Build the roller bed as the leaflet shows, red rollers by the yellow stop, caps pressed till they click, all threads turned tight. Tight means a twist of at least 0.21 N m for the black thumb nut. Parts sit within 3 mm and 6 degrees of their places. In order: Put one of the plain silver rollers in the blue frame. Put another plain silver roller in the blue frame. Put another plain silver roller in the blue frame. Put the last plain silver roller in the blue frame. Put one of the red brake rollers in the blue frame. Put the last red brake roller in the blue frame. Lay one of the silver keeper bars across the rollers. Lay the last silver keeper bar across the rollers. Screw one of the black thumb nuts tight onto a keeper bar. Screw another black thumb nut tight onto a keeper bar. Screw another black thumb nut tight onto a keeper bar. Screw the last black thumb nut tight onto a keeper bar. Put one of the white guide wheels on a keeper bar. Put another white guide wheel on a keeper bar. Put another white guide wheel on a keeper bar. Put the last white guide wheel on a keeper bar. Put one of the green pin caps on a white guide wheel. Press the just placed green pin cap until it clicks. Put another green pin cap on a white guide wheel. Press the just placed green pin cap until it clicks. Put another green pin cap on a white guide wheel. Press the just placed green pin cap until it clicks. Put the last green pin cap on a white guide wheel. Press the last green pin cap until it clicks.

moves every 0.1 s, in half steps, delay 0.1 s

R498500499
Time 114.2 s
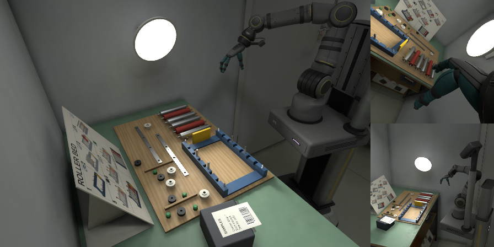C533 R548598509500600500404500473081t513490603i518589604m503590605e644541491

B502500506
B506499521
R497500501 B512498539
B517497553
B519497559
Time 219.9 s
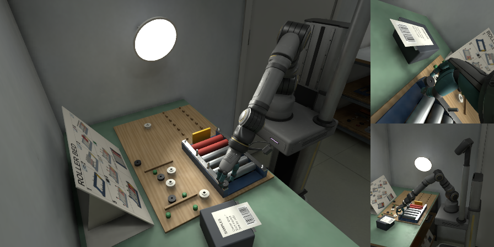C533 R525644378500600500422500438021t513517604i513563605m506537562e582548444

hold
hold
hold
Rt500504500i500496500
R500500500
Rt500504500i500496500
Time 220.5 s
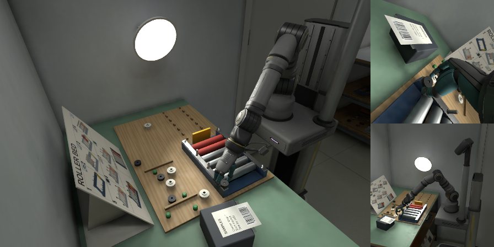C533 R523645378500600500422500438018t513518604i513561605m506537562e580548444

Rt500499500i500496500
Ri500496500
R497500501500504500500t500499500i500496500
R497500501501520498500t500507499i500495499
R499500502501540498500t501517496i502487496m500500497
R500498500500556500500t501515496i502489496e546516463
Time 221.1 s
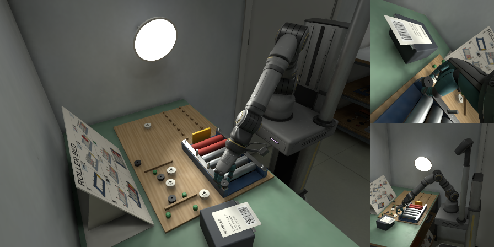C533 R523645378500600500420500440015t513518604i513556605m506537562e581548443

R500498500499562502500t502514497i502488497
R498496499499566502500t504517496i502485495m500500497
R498498499499566502500t505520495i502482494
R498498499500566500500t506523493i502480492m500500497
R499498502502566501500t508526491i503478491m500500497
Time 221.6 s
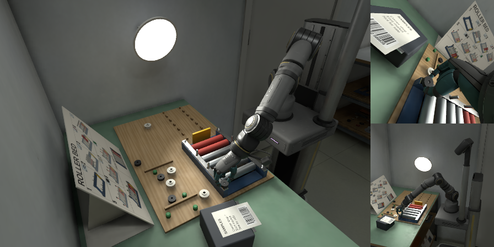C533 R523645378500600500403500476012t509521604i514554605m506537558e589552436

R499498502502566501500t510529489i504476489
R499498502502564501500t512530488i505476489m500500498
R499498502500546500500m500500498
hold
hold
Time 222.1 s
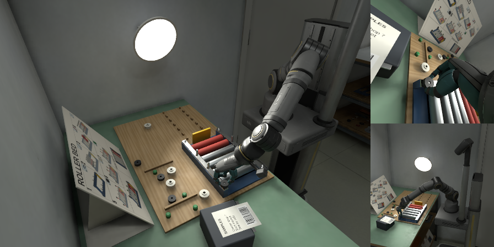C533 R523645378500600500401500516010t506522604i513553604m506537555e591559429

R501498503500504500500t515530488m500501499
hold
hold
hold
R499498502500522500500t516530487
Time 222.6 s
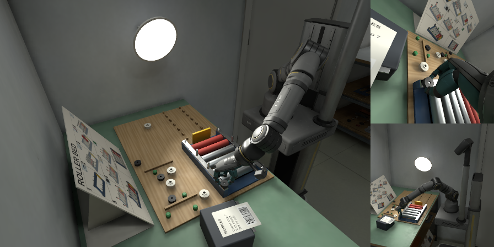C533 R523645378500600500403500523011t506522604i513553604m506538553e591559429

R499498502500544500500
R499498502500562500500
R499498502500566500500
R500498500500550500500
Rt516530487i504477490
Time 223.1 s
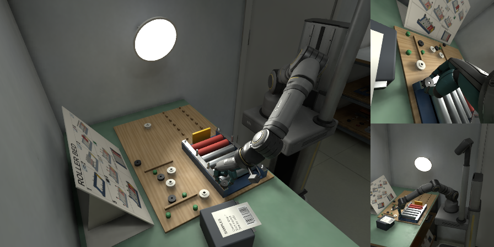C533 R523645378500600500412500547011t507522604i513553604m506538553e590564425

hold
hold
Rt517529487i502475488
R497498501
hold
Rt518530487
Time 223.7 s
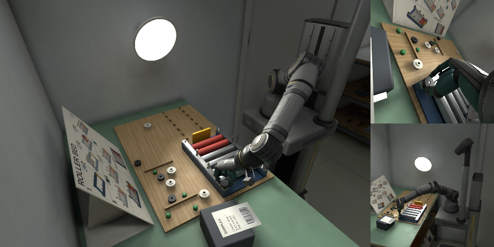C533 R523645378500600500418500557011t508522604i515553605m506538553e589567423

hold
Rt519530486i503476489
Rt511516496i501487496
Rt499500500i501500500
Rt498499500i500501500
Rt500499500i500501500
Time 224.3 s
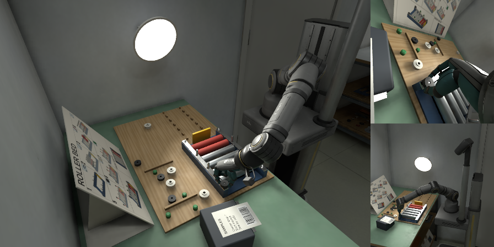C533 R523645378500600500418500557012t508521604i515554605m506538553e589567423

Rt501499500i500502500
Rt501498500i500502500
Rt503493500i499508500m500499504
Rt504494500m500500505
R497486501t504497500i498504500m500500505
R493464500i499501500m499500505
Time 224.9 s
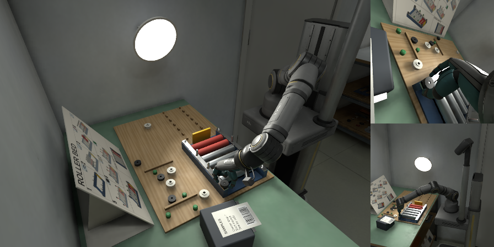C533 R523645378500600500418500558022t509515604i514562605m506537556e589567423

R484450499500492500500t502500500i499501500m499499504
R471454498500480500500m500499504
R457470496500466500500
R444488495500458500500m500500501
R438502493500452500500
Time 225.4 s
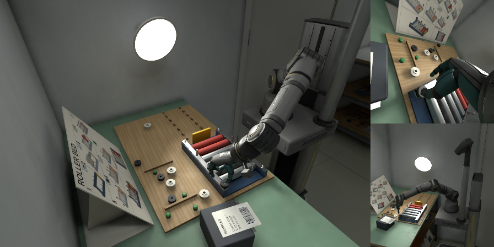C533 R518638378500600500412500548023t513514604i513564605m505536562e588564425

R432512492500452500500
R431516493499452502500
R429518492499452502500
R429516492497450501500
R430516490498450499500
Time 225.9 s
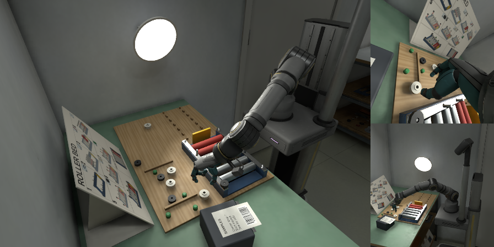C533 R505640376500600501402500517023t513514604i513564605m505536562e581564427

R430518490498450499500
R430518490500450500500
R432518492500450500500
R433518493498452499500
R438516493497452501500
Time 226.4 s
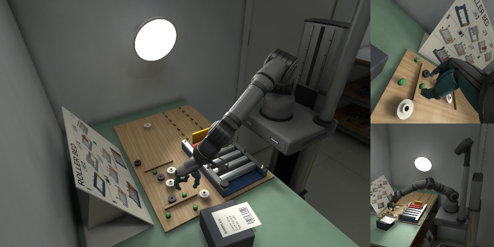C533 R491644374500600501401500483023t513514604i513564605m505536562e570566430

R444516495497452501500
R451518495497458501500
R457522496497468501500
R466522497498478499500
hold
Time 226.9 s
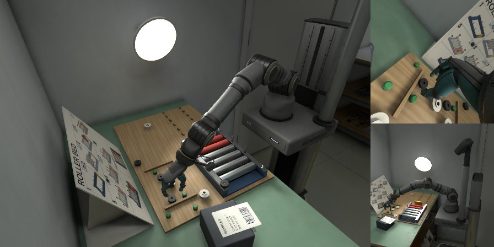C533 R481648372500600500410500456023t513514604i513564605m505536562e557571436

R488506500
hold
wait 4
R502498501
hold
hold
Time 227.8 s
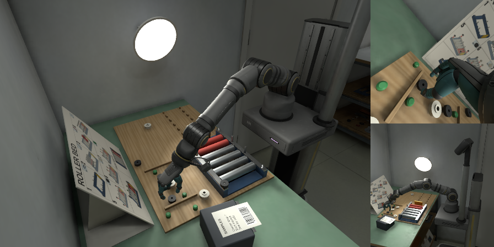C533 R479649372500600500412500452023t513514604i513564605m505536562e554574437

hold
R502512501
R503524502t500502500i500497500
R503534502t500505500i500495500
R501534503
R499526502t500504500i500495500
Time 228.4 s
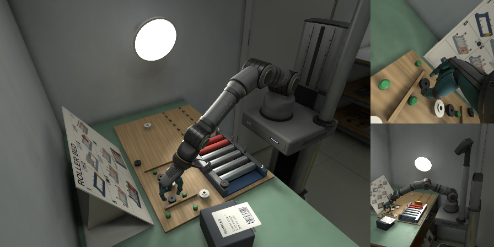C533 R480651372500600500412500452022t513515604i513563605m505536562e554575436

Rt500503500i500495500
Rt500503500i500495500
Rt500503500i500495500
Rt500499500i500499499
Rt501505499i501494498m500500499
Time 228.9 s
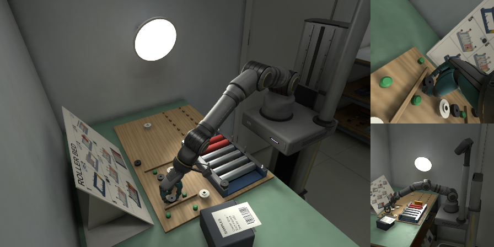C533 R480655372500600500412500452014t513520604i513556606m505536562e554576436

R501490506500498500500t501510498i502489497m500500497
R501472510500496500500t501513497i502488497
R504462524500486500500t501513497m500500497
R506462542500474500500t501514497i501488497m500500497
R510470559500462500500t501513497
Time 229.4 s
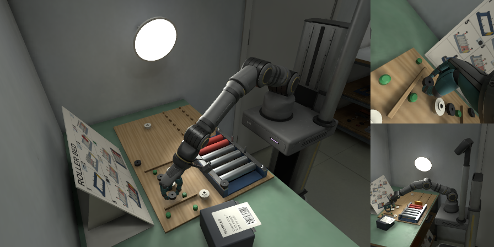C533 R480652374500600500414500449012t513521604i514554605m505537559e554574437

R512476570500454500500i501487496m500500497
R512478574500452500500
R513478575500450500500
R513478575498450499500m500500498
R513476575498450499500
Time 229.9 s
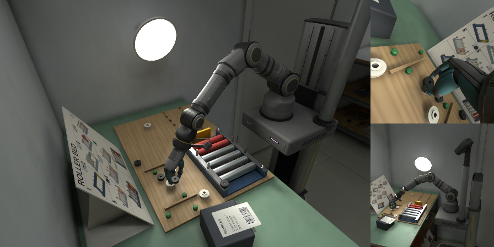C533 R482648387500600501433500426012t513521604i513555605m505537555e548564454

R512476577498450499500
R511476576500450500500m500501499
R511478576500450500500
R511478576499450497500
R512480577499450497500
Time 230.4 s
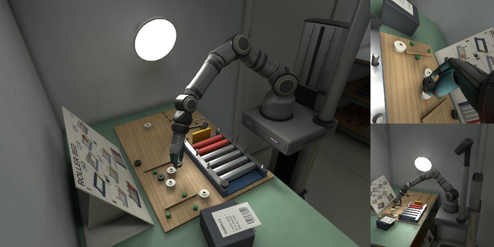C533 R485644401499600500459500409012t513521604i513555605m505537553e543563476

R512480577499450497500
R512480577498450499500
R512480577499450497500
R512480577499450497500
R512482577501450498500
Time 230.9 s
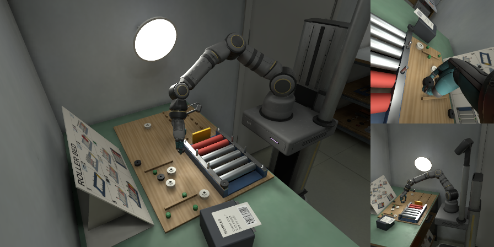C533 R487639417499600500495500400012t513521604i513555605m505538553e542566491

R510484573500450500500
R510488569500450500500
R509494563501450498500
R510502559501452498500
R508512550501458498500
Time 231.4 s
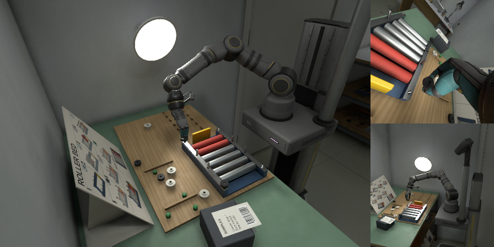C533 R490637431499600500529500404012t513521604i513555605m505538553e542570498

R507526538501466498500
R504530524501476498500
R502524511501486498500
hold
hold
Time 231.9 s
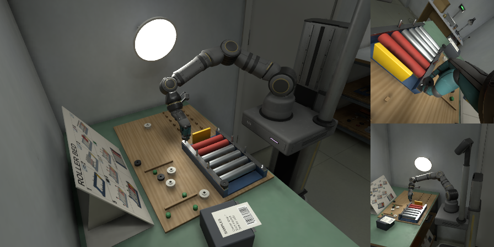C533 R491641437500600500547500412012t513521604i513555605m505538553e540575499

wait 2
R500500500
R502502501
R502506501
R502512501
R500514500
R500516500
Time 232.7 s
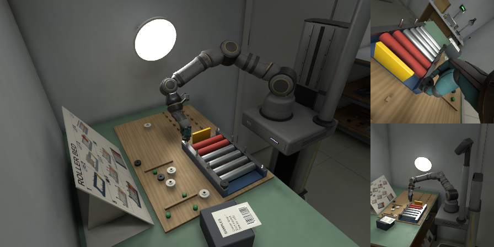C533 R491642437500600500547500412012t513521604i513555605m505538553e540576499

R500512500
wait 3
Rt501508498i501492498
Rt500502500i500498500
Rt500499500i500501500
R499500502t500499500i500501500
R496500509t500498500i500502500
